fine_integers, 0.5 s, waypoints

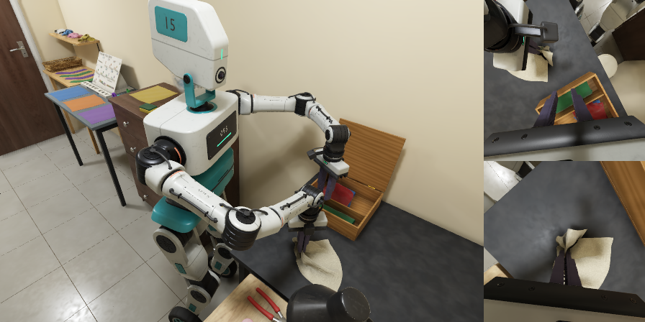R 471 -25 35, 1 0 -100, 88 48 0, 3. L 495 139 182, 0 0 -100, -76 65 0, 34. Base. Camera 546 -701 883, -35 74 -58, 90 43 0
47064,-2539,3484,16036,26943,4,309,49476,13930,18154,13198,-28503,-63,3416,0,0,0

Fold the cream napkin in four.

40783,23,3288,17458,26118,-74,307,50839,14220,16336,11842,-29049,-66,3416,-1,0,4
